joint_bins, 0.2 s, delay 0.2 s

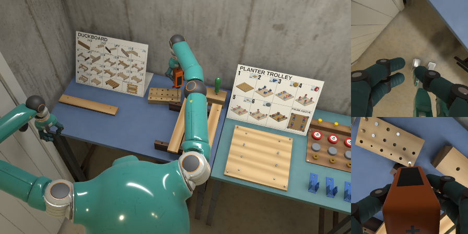R joints 100 42 -100 29 117 -87 87, 632 -326 214, 1 0 -100, 14 -99 0, 35, tips 0 -25 144, 12 27 146, -12 28 146. L joints 92 82 -79 110 -79 83 -30, 422 299 216, 2 0 -100, 21 -98 1, 12, tips 0 15 146, 12 -14 147, -12 -14 147. Torso joints 488. Base. Camera -504 -46 1483, 57 -13 -81, -24 -97 -1

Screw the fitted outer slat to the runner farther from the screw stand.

126 126 129 125 128 129 127 41 128 128 128 128 128 128 128 128 128 128 128 128 127 128 128 128 26 128 128 128 128 128 128 128 128 128 128 128 128 128
